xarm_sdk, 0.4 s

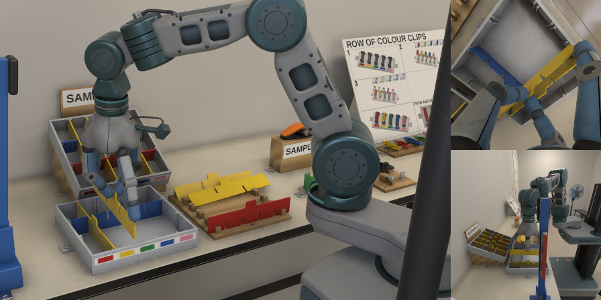R 481 383 105, 5 -2 -100, 0 100 -2, 0, tips 0 -8 157, 97 0 156, 0 8 157, -98 0 156. Camera -513 776 636, 78 -50 -39, -52 -85 5
arm.set_servo_cartesian([481.5, 383.2, 105.0, -179.1, 3.0, -180.0])
arm.set_gripper_position(0)
arm.move_thumb(0.0, -8.0, 156.7)
arm.move_index(97.1, 0.0, 156.2)
arm.move_middle(0.0, 8.4, 156.9)
arm.move_ring(-98.3, 0.0, 155.7)

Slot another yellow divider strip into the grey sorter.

arm.set_servo_cartesian([479.3, 382.2, 91.9, -178.9, 3.2, -179.9])
arm.move_thumb(0.0, 3.8, 150.1)
arm.move_index(97.0, 0.0, 156.3)
arm.move_middle(0.0, -8.4, 145.9)
arm.move_ring(-98.2, 0.0, 155.7)
